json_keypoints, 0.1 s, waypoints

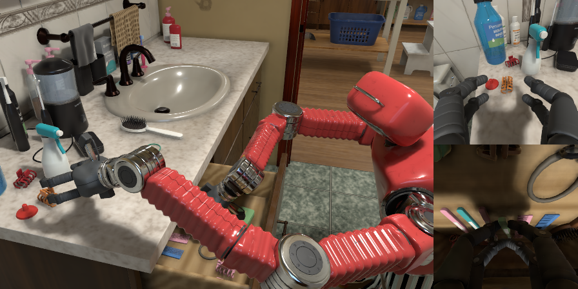R 693 178 666, 62 0 -78, 0 100 0, 7, tips 18 -14 148, 18 10 146, -18 6 145, -18 -5 146. L 914 388 912, 90 -15 -41, -22 -97 -14, 62, tips 18 39 147, 18 -39 147, -18 -39 147, -18 39 147. Camera 413 917 1392, 23 -82 -52, -96 -27 -1
{"right": {"points": [618.4, 178.3, 759.7, 693.2, 164.8, 665.8, 693.3, 192.1, 665.9], "thumb": [17.6, -13.6, 147.6], "index": [18.4, 9.7, 146.1], "middle": [-18.4, 5.8, 145.4], "ring": [-18.4, -4.7, 145.5]}, "left": {"points": [806.0, 406.2, 961.0, 905.0, 348.6, 906.6, 923.3, 427.8, 917.9], "thumb": [18.4, 39.0, 146.7], "index": [18.4, -39.0, 146.6], "middle": [-18.4, -39.0, 146.6], "ring": [-18.4, 38.9, 146.6]}}

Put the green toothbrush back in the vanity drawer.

{"right": {"points": [625.2, 179.2, 752.4, 696.4, 169.3, 655.9, 696.5, 189.3, 655.9], "thumb": [17.9, 1.9, 141.1], "index": [20.4, -12.1, 135.2], "middle": [-18.4, -11.3, 136.4], "ring": [-18.4, 12.4, 136.5]}, "left": {"points": [806.3, 406.7, 961.5, 905.3, 349.1, 907.1, 923.6, 428.2, 918.3], "thumb": [18.4, 39.4, 147.0], "index": [18.4, -39.3, 146.7], "middle": [-18.4, -39.3, 146.7], "ring": [-18.4, 39.3, 146.7]}}
